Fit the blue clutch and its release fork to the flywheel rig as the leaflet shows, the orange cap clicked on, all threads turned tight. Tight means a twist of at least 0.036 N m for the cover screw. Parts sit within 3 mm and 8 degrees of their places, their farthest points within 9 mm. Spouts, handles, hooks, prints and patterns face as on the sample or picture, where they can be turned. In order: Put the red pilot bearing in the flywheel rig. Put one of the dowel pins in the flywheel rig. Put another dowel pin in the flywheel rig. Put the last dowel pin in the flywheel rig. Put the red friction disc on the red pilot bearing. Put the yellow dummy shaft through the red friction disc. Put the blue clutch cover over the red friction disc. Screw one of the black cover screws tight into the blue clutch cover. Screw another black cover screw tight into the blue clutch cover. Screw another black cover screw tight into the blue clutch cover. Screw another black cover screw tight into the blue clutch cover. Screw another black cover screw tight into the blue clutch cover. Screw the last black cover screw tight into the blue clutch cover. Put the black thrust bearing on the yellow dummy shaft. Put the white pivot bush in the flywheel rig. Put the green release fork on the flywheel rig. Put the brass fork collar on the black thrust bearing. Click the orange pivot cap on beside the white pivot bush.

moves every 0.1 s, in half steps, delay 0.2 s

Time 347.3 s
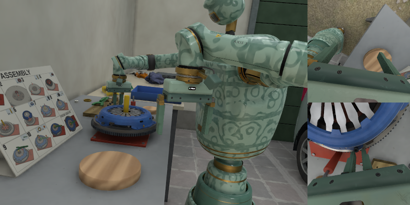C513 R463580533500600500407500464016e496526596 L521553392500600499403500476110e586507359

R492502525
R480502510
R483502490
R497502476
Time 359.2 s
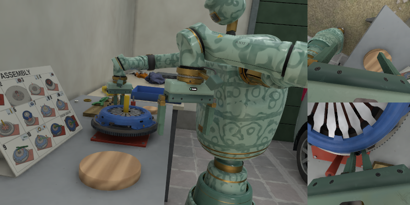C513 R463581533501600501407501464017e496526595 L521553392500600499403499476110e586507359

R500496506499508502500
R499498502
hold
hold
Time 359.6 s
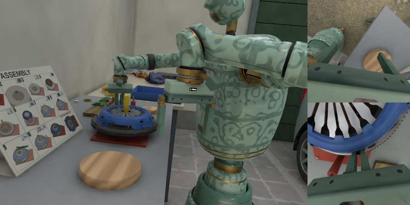C513 R463581533500600500405500468011e496526597 L521553392500600500403499476110e586507359

R497498503501510502500
R497498503501520502500
R499498502501524502500
R499498502501522502500
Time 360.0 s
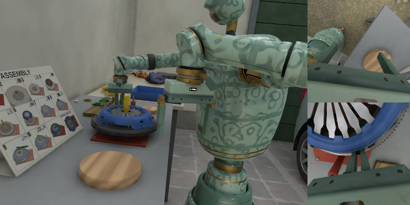C513 R463581533500600500403500474011e496526597 L521553392500600499403499476110e586507359

R499498502500518500500
R499498502500514500500
hold
hold
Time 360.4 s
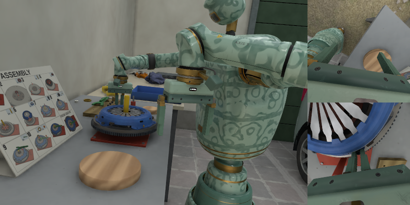C513 R463581533500600500401500486011e496525597 L521553392500600499403499476110e586507359

R497498503501504502510
R497498503501504502504
R501500502500502500500
R501496502
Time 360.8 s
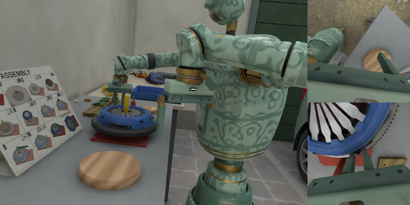C513 R463580533499600500401499488021e496525597 L521553392500600499403499476110e586507359

R501490504
R500478506
R498468509500498500500
R493472519500486500500
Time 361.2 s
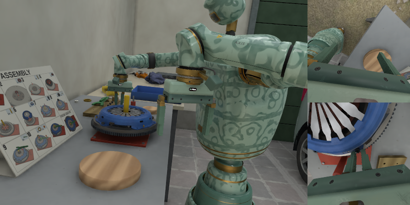C513 R463578534500600500401500488015e497523598 L521553392500600499403500476110e586507359

R488482530500472500500
R485492544500466500500
R483498550500464500513
R482502553501464502500
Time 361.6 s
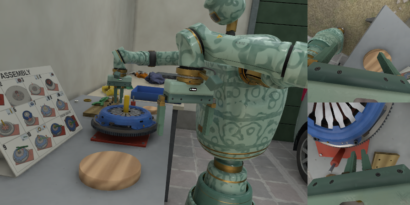C513 R461573540500600499404500472015e499522601 L521553392500600500403500476110e586507359

R480506555501464502500
R479508558500462500500
R479508558500464500500
R479508558501464502500
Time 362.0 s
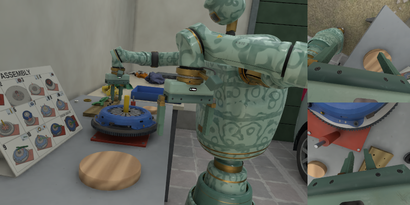C513 R456574552500600500415500448028e503523606 L521553392500600500403499476110e586507359

R479510560501462502500
R479510560501462502500
R477510560501464502500
R477510560500464500500
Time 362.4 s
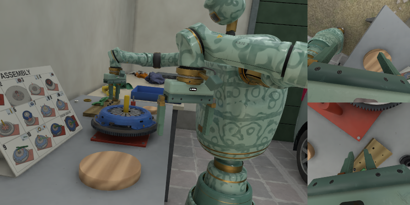C513 R452575564500600499432499427028e507524610 L521553392500600500403499476110e586507359

R479512558500462500500
R479512558501462502500
R479512558501464502500
R479512558501464502500
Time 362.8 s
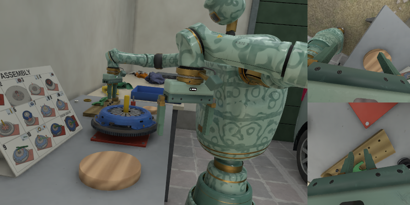C513 R447577576500600499454499411028e510525613 L521553392500600499403499476110e586507359

R480516555501462502500
R481518551501462502500
R485522544501466502500
R489526528501476502500
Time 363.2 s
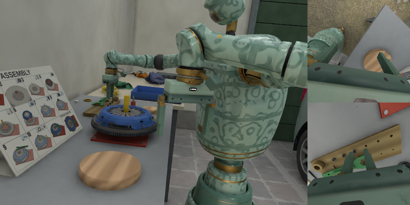C513 R443580588500600499479499402028e511527613 L521553392500600499403499476110e586507359

R497526511
R501518502
R502508499502500499500
hold
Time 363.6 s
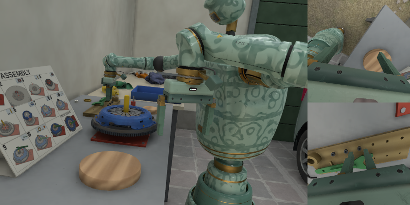C513 R442584592499600499489499401028e511529613 L521553392500600499403500476110e586507359

R500500500500500500500
R500502500
R500508500
R501518498
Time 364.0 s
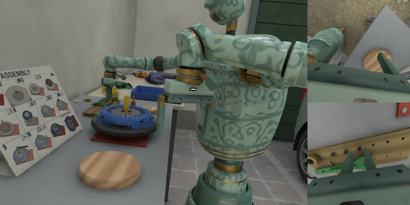C513 R442584592500600500490500401028e511529613 L521553392500600499403499476110e586507359

R501528498
R501536498
R501534498
R502524499
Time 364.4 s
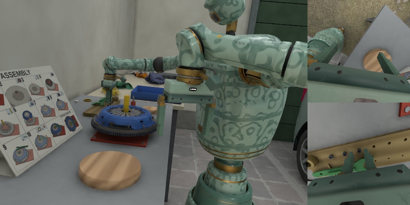C513 R442589591500600500490500401028e511531612 L521553392500600499403499476110e586507359

hold
R500504500
R500502500
R500502500500500500472
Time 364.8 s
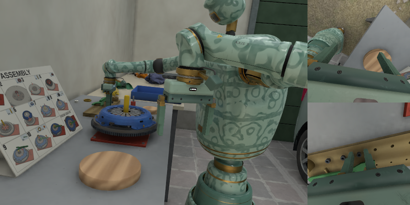C513 R442592591500600500490500401028e511532612 L521553392500600499403499476110e586507359

hold
hold
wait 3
R502488499
R502472499500502500500
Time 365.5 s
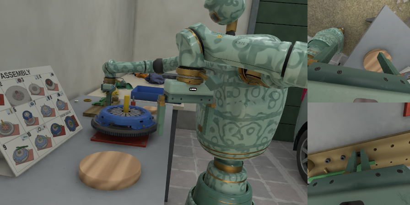C513 R442592591500600500490500401012e511532612 L521553392500600499403500476110e586507359

R501456498500506500500
R504442493499510498500
R512426476499514498500
R519416457500518500500
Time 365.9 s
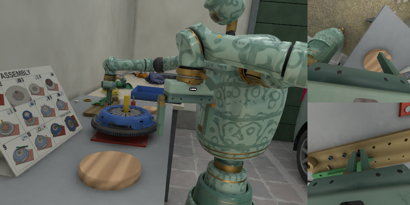C513 R442585591500600500487500401012e511528613 L521553392500600499403499476110e586507359

R528422438500520500500
R534432422499522498500
R537446411499522498500
R540456406499520498500
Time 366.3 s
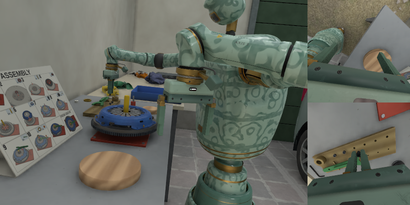C513 R447569580499600500474499404012e510522613 L521553392500600499403499476110e586507359

R543466401499518498500
R545472400499518498500
R544476396499518498500
R542478397499518498500
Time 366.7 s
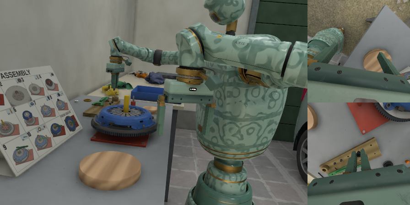C513 R454560561499600500460499408012e505518609 L521553392500600499403500476110e586507359

R542478397499518498500
R544476398499518498500
R545476400500518500500
R545476400500518500500
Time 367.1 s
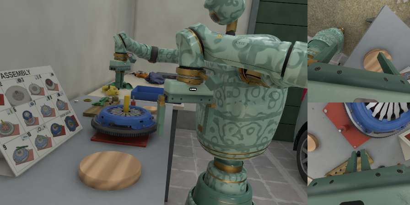C513 R463555539500600500448500414012e497513599 L521553392500600499403500476110e586507359

R542478399500518500500
R542478399499518498500
R542478399498518499500
R543478401498518501500
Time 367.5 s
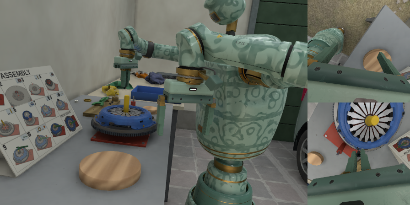C513 R472549518500600500437500422012e489506584 L521553392500600499403500476110e586507359

R542486399500518500500
R544496398500520500500
R543516401498524501500
R538538406498526501500
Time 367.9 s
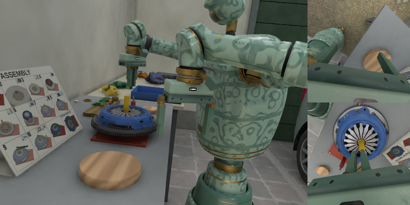C513 R480545497500600501428500431012e485499565 L521553392500600499403499476110e586507359

R532566422498526499500
R524586444498526499500
R514592467498522501500
R506590484498518501500e498562484
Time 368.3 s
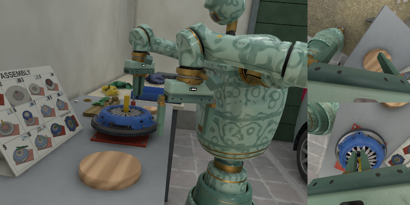C513 R488555478500600501416500445012e484503549 L521553392500600499403500476110e586507359

R502570493498510501500
R499546498498504501500
R501522502
hold
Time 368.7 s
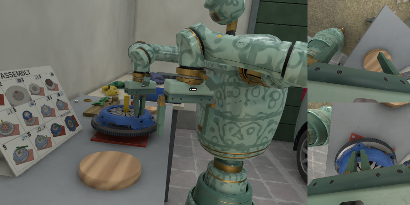C513 R489571475500600500411500455012e484513546 L521553392500600499403500476110e586507359

hold
hold
hold
R499512498
R499524496
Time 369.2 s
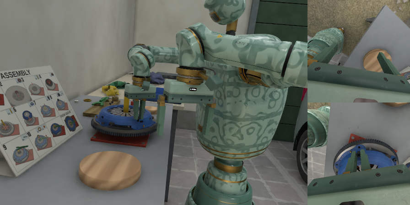C513 R489572475500600500411500455012e484514547 L521553392500600499403500476110e586507359

R501528496
R501524498
R499520498
R500518500
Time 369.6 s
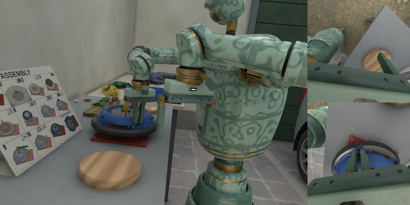C513 R489577474500600500411500455012e484517546 L521553392500600499403500476110e586507359

R500516500
R501514502
hold
R500504500
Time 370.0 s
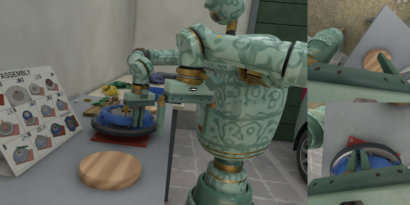C513 R489580474500600500411500455012e484519546 L521553392500600499403499476110e586507359

hold
hold
R500502500500500500510
R500502500500500500504
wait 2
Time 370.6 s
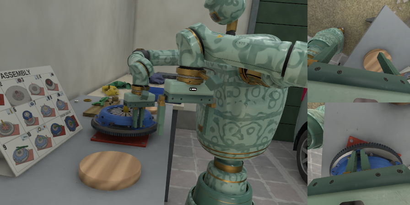C513 R489580474500600500411500455018e484519546 L521553392500600499403499476110e586507359

R502502491
R499502475
R506502476
R515502494
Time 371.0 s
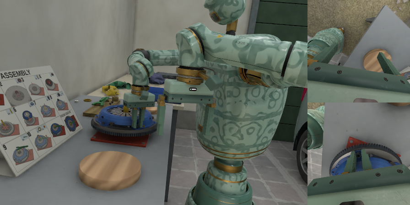C513 R489581472500600500411500455017e484519543 L521553392500600499403499476110e586507359

R514502515
R501502527
R487500520
R482502509
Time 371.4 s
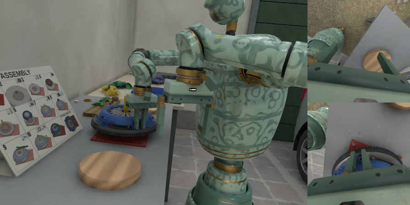C513 R490581473499600499411499455017e484519544 L521554391500600500403500476110e586507359

R485502492
R497502476
R508502477
R517502493
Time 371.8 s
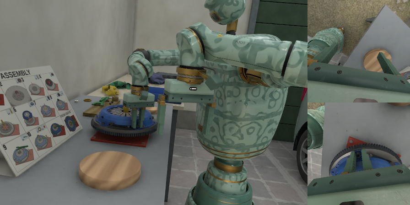C513 R489581473501600500411501455018e484519543 L521553392499600499403499476110e586507359

R516502512
R501500525
R485500521500500500500
R478502512
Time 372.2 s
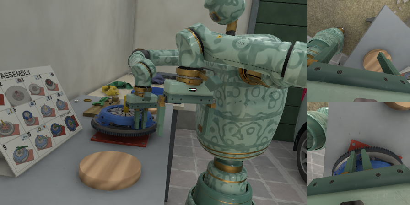C513 R490581472500600499411499454017e484519544 L521554391500600500403500476110e586507359

R485502492
R499502473
R508502477
R517502493
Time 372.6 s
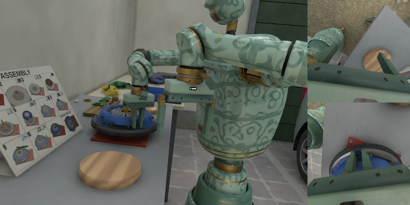C513 R489581472501600500411501455018e485519543 L521553392499600499403499476110e586507359

R516502512
R501500525
R485500521
R480502512
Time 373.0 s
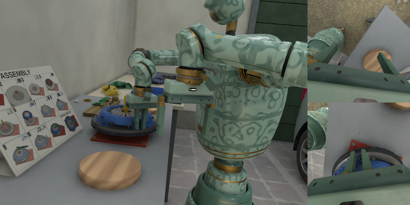C513 R490581472500600499411499455017e484519544 L521554391500600500403500476110e586507359

R485502492
R497502474
R508502475
R517502493
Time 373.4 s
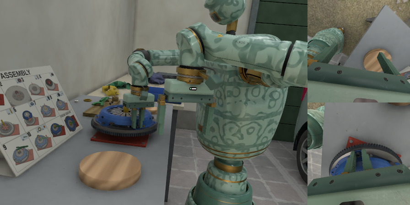C513 R489581473501600500411501455017e484519543 L521553392499600499403499476110e586507359

R516502512
R503502526
R485502521
R480502512
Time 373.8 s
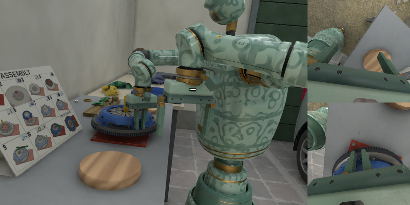C513 R490581472500600499411499455017e484519544 L521554391500600500403500476110e586507359

R485502492
R497502474
R508502475
R516502491
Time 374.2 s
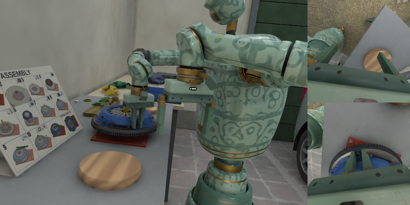C513 R489581473501600500411501455017e484519543 L521553392499600499403499476110e586507359

R516502512e497502513
R503502526
R487502520
R480502512
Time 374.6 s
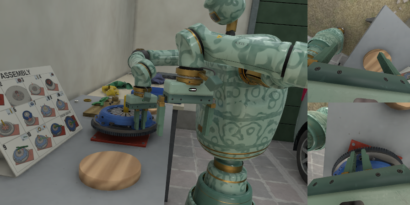C513 R490581472500600499411499455017e484520544 L521554391500600500403500476110e586507359

R485502492
R497502474
R508502475
R518502491
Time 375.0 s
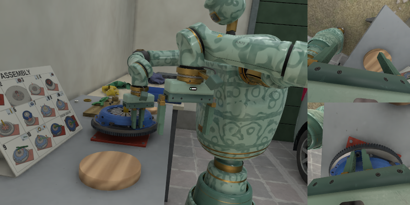C513 R489581473501600500411501455017e484520544 L521553392499600499403499476110e586507359

R516502512
R501500525
R485500521
R478500512
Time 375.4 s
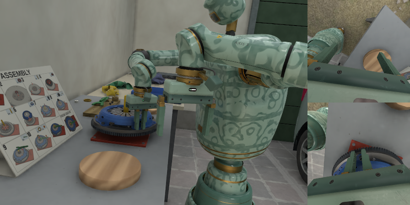C513 R490581472500600499411499455017e484520544 L521554391500600500403500476110e586507359

R485500492
R497502474
R508502477
R517502493
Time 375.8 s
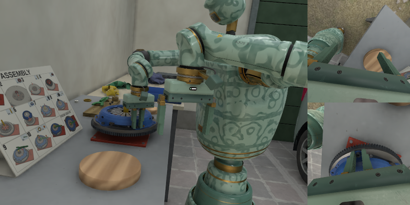C513 R489581473501600500411501455018e484520543 L521553392499600499403499476110e586507359

R516502512
R501500525
R485500521
R480500512
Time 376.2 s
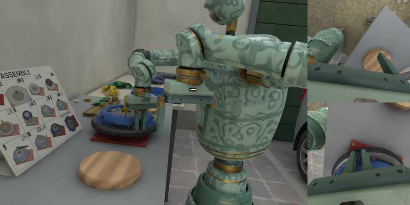C513 R490581472500600499411499455017e484520544 L521554391500600500403500476110e586507359

R486500494
R498502478
R507502479
R515502494
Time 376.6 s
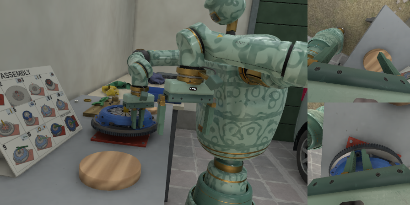C513 R489581473501600500411501455017e484520544 L521553392499600499403499476110e586507359

R513502509
R502502520
R491502519
R482502509
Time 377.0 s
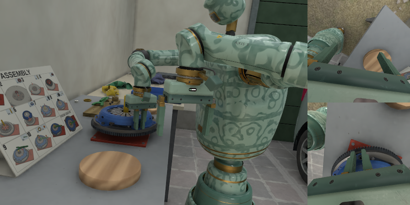C513 R490581473500600499411499455017e484519544 L521554391500600500403500476110e586507359

R486502494
R497502480
R507502481
R514500492
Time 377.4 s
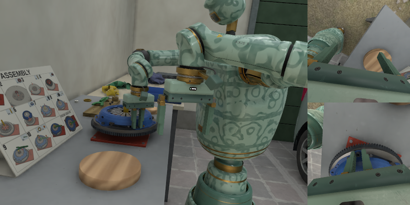C513 R488581473501600500411501455017e484519544 L521553392499600499403499476110e586507359

R514500504
R503502518
R497502519
R499502517
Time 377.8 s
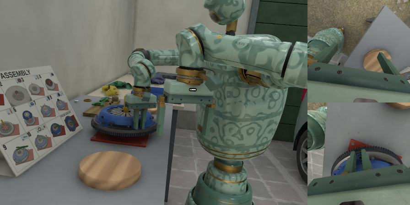C513 R490581473500600499411500455017e484519544 L521554391500600500403500476110e586507359

hold
hold
hold
R501500498501504498500
